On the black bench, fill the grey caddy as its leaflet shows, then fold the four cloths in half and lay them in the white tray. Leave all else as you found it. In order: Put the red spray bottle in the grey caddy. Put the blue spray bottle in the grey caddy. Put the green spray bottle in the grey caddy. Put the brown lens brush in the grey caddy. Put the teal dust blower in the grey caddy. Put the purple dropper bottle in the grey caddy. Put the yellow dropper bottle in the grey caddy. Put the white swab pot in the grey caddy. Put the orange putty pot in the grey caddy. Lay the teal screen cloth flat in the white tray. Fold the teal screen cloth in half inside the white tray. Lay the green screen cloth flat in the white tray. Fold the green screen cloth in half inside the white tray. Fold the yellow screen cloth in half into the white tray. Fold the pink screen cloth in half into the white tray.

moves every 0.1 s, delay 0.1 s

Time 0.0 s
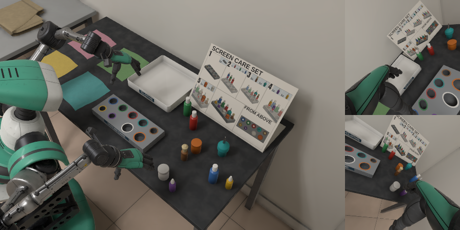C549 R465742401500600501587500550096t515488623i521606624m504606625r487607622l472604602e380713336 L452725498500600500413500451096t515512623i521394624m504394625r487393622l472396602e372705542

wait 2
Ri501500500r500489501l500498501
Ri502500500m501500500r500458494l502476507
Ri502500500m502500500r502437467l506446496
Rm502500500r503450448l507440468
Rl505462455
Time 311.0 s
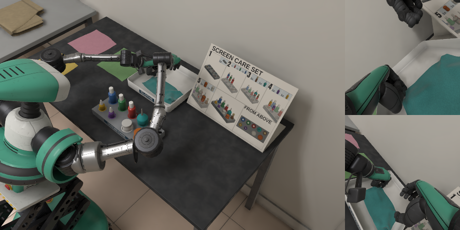C549 R492745530496599514530487595043t514518624i521576625m504576625r487577622l472579609e478733422 L482778560527596511419529449000t521455581i517452624m507456574r490460566l478461560e364740541

L499501500
hold
hold
L500499500
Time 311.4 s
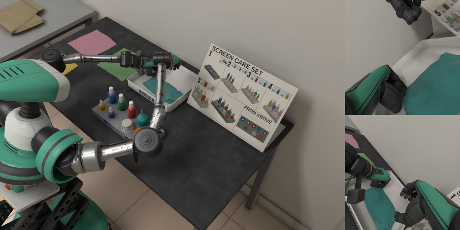C549 R492745530496599514530487595043t514518624i521576625m504576625r487577622l472579609e478733422 L482778561527596511419529449000t521455581i517452624m507456574r490460566l478461560e363741542

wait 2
L499500500
L498501500
L497501502
L495500503
L494500502
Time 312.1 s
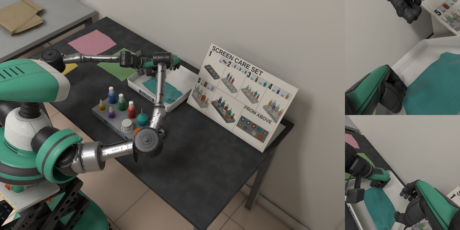C549 R492745530496599514530487595043t514518624i521576625m504576625r487577622l472579609e478733422 L482779561527596511419529449000t521455581i517452625m507456574r490460566l478461560e363741542

L494500501
L495499501
L495499501
L494499501
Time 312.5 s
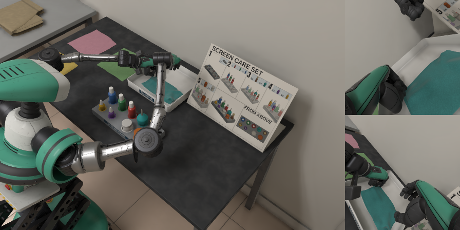C549 R492745530496599514530487595043t514518624i521576625m504576625r487577622l472579609e478733422 L479779562527596511419529449000t521455581i517452625m507456574r490460566l478461560e360741544

L495499501
L497499500
L499498499
L500497500
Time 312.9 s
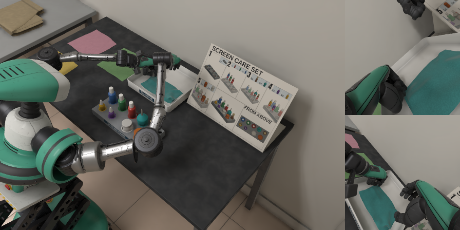C549 R492745530496599514530487595043t514518624i521576625m504576625r487577622l472579609e478733422 L477779562527596511419529449000t521455581i517452625m507456574r490460566l478461560e359741545

L500494500
L500492500e500492499
L499490499e499492500
Re500498500 L498488499
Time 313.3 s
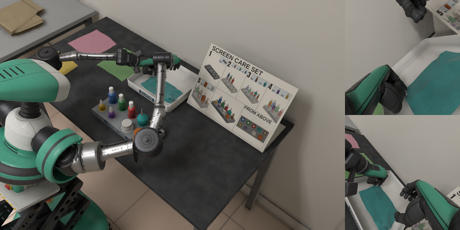C549 R492745530496599514530487595043t514518624i521576625m504576625r487577622l472579609e478733422 L477777562527596511419529449000t521455581i517452625m507456574r490460566l478461560e359739545

L496486499499500501500
L492482499498500502500
L489481499497500504500
L489479499498500504500
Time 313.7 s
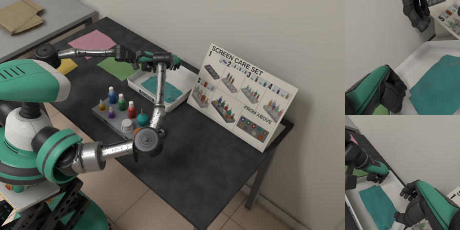C549 R492745530497599514530487595043t514518624i521576625m504576625r487577622l472579609e478733422 L476771562526596510419527448000t521455581i517452625m507456574r490460566l478461560e358736545

L489480498498500504500
L489480498497500504500
L489479498497500504500
L489480499498500504500
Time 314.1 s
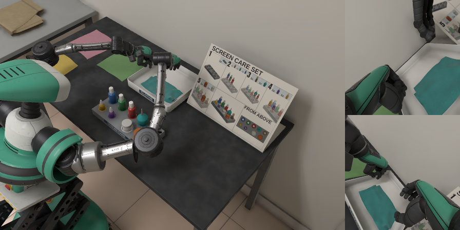C549 R492745530496599514530487595043t514518624i521576625m504576625r487577622l472579609e478733422 L471764561521598507418522448000t521455581i517452625m507456574r490460566l478461560e356732545

L490481499498500503500e499487498
L492486499498500503500
L495490499
hold
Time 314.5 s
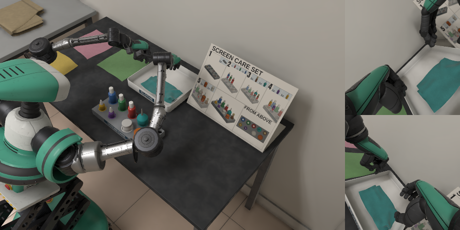C549 R492744530497599515530487595043t514518624i521576625m504576625r487577622l472579609e478732422 L467755561516599504417515447000t521455581i517452625m507456574r490460566l478461560e355728545

hold
hold
hold
L499499500t500500501i500498501m500500501
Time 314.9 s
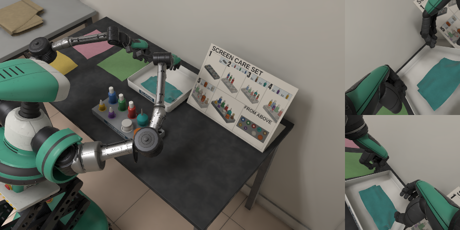C549 R492745530496599514530487595043t514518624i521576625m504576625r487577622l472579609e478732422 L466754561515599503417514447000t521455581i517452625m507456574r490460566l478461560e355727545

Lt499502515i499485504m499500510r500501504
Lt497517536i500466504m498489531r500501521l501502512
Lt495545541i501456501m498460546r498477548l499492536
Lt495550526i504462497m498447538r498442549l495461547
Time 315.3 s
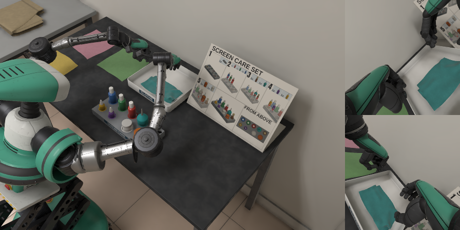C549 R492745530496599514530487595043t514518624i521576625m504576625r487577622l472579609e478732422 L466754561515599503417514447000t521456590i517443627m506457581r490461569l478462560e354727545

Lt497539506i504475495m500453518r498441530l493439530
Lt499518498m500475502r500459507l495445505
Lt500508498m500488499r500482499l499472493
Lt500503499l500489495
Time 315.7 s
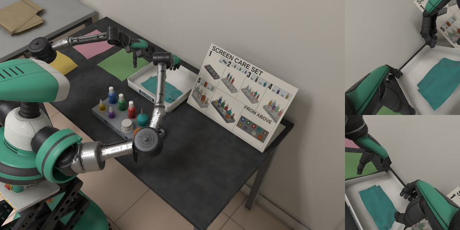C549 R492745530496599514530487595043t514518624i521576625m504576625r487577622l472579609e478732422 L466754561515599503417514447095t515509624i520400626m504399626r488402623l471406608e354728545

Lr500496499l500496498
hold
hold
R493500503 L493499503t500496501i501498499m500502500r500501500
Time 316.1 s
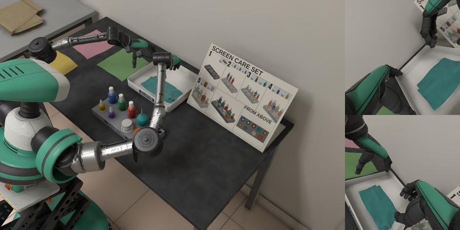C549 R492745530496599514530487595043t514518624i521576625m504576625r487577622l472579609e478732422 L466754561515599503417514447096t515512623i520399626m504394625r488393622l471396602e354727545

R486501508499501501500 L486498506499500501500t500491502i501502500m500508501r500507500l501504502
R478502513499502501500 L477497511t500490501m500506500r500511500l501508504
R473502516500503500500t501501500r500499500l500499500 L472496514t500492501i500502499m500507500r500511500l501508504
R470502517500503500500t501500500i500499500m500499500 L469496515498500500500t500495500i500503498m500509500r500509500l500506503
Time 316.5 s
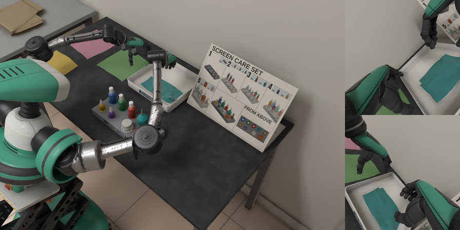C549 R485745534496599514532488594043t514518624i521576625m504576625r487577622l472579609e478732425 L459754564514599503417513446085t515503624i521405627m504401625r488402622l472401605e350728547

R469502517499503501500i499500500m500501500 L468496514t499493500i500502498m500507500l500507503e471499510
R470503517499503501500t500504500i500498500m500499500e495494517 L468497515498499501500t500495500i500496498m500510500r500504500l500508503
R470503517500503500500t500501500i500499500e494492517 L469496515t500493500i500488499r500506500l500505502
R470503517500503500500t500503500i500498500 L469497515499500501500t500490500m500510500r500510500l500505501
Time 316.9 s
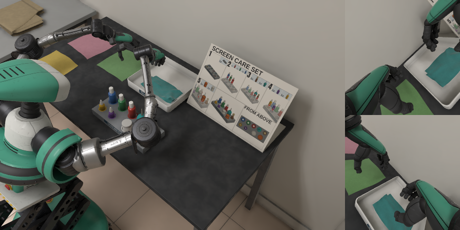C549 R472747541495599513536490593041t515520624i521575625m504576625r487576622l472578609e476730431 L446752570514599500417512445073t515496624i521404626m504411625r488410622l472410609e337728552

R470502517500503501500t500499500i500499500m500499500r500499500l500499500 L469497514499500501500t500496500i500506500m500499500r500502500l500500499
R470506516499503501500 L469501514498500501500i500504500m500501500r500501500l500499500
R472508515499503501500i500501500 L470502513498500501500t500497500i500507500m500505500r500504500l500504500
R474509514 L472504511t500490500i500508500m500511500r500508500l500511500
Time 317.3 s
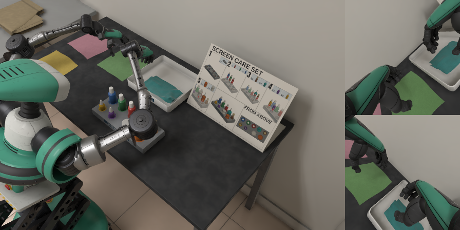C549 R459749548495599512540491591040t515520624i521574625m504575625r487575622l472577609e473728439 L433752576513599499417510445066t515491624i521404626m504415625r488415622l472411609e326730554

R476509511500501500500e493497514 L474505509499499501500i500512500m500505500r500505500l500509500
R477510509e493496513 L476507508t500497500i500511500m500505500r500505500l500504498
R478510509500501500500 L478508508t500498500i500511500l500499499
R479512509 L478509507t500501500i500503500m500501500l500501500
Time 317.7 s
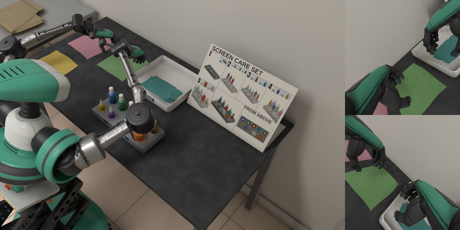C549 R449753553495599511542492591040t515519624i521575625m504575625r487575622l472577609e470727446 L422755580512599498417509444047t515482625i521417626m504424625r488423622l472422609e316733555

R480513508 L478511506500500501500t500493499i500501500m500502500e480502498
R480514507499500499500 L479512506t500499500i500503500m500501500e479502497
R480514507 L479511506500499501500i500505500e480505497
R480515508 L478513506499499501500i500505500
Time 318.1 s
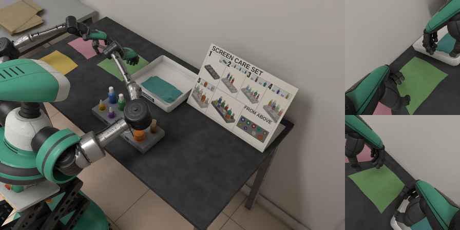C549 R441758556495599511542492590040t515519624i521575625m504575625r487575622l472577609e467728451 L414759583512599498417509444041t515479624i521420626m504426625r488424622l472423610e307735554

R481514508500501500500 L479512506i500503500m500499500
R484511506 L483509505
R489508503 L487506503
R494504501 L493503501
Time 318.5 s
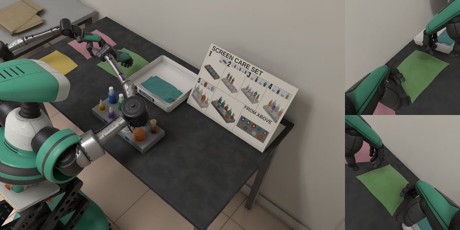C549 R433765559496599510543493590040t515519624i521575625m504575625r487575622l472577609e464730456 L405764586511599497418507444040t515481624i521425626m504425625r488424622l472423610e300738552

hold
hold
hold
R501503500 L501503500
R501507500 L501506500i500501500m500501500r500501500l500501500
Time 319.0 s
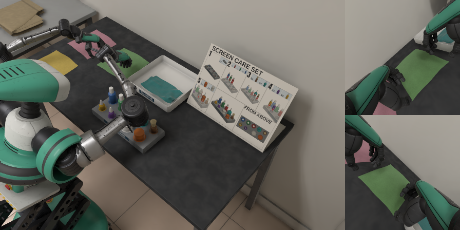C549 R432765560495599510543493590040t515519624i521575625m504575625r487575622l472577609e464730457 L404765586511599497418507444040t515481624i521425626m504425625r488424622l472423610e298738552

R502511501500499500500t500504500i500498500m500499500 L502511501500501500500
R502513501500498500500t500501500i500499500r500499500l500499500e502504499 L502514501t500499500i500501500
R502515501t500503500i500498500e502504498 L502516501499501500500
R502515501500499501500t500499500i500500501 L502515500499501500500
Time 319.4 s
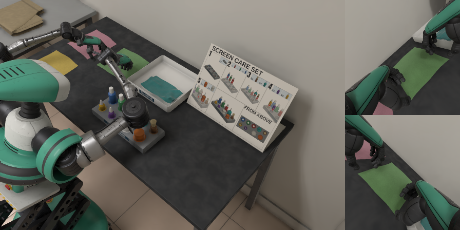C549 R433771560495599510541493591037t515521624i521574625m504574625r487575622l472577609e465732456 L404770586511599496417507444039t515480625i521426626m504426625r488425622l472424610e298740552

R502514500500499501500i500500501 L502513500500502499500
R502513500500499500500i500501500 L502513500
R501508500500499500500i500500499 L501509500
R500506500 L500506500
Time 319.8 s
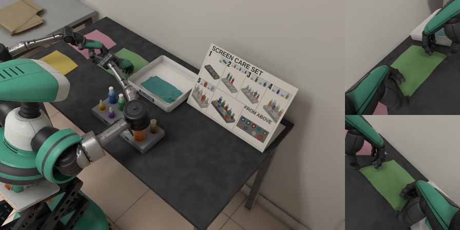C549 R434776560495599510540493591038t515521624i521574626m504574625r487574622l472576609e465735456 L405776586511599496416507446039t515480625i521427626m504426625r488425622l472424610e298742552

R500505500 L499504500
R500504500 L500504500
R500503500 L500504500
R500502499
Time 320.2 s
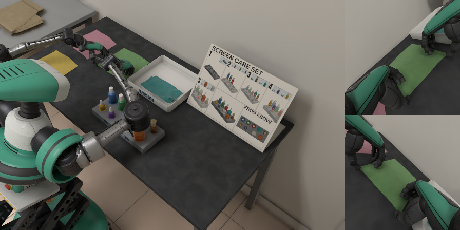C549 R434778560494599509540494592038t515520624i521573625m504574625r487574622l472576609e466736456 L405778586512599496416507446039t515480625i521427626m504426625r488425622l472424610e298742552

R500501499
L500500499
hold
L500500500
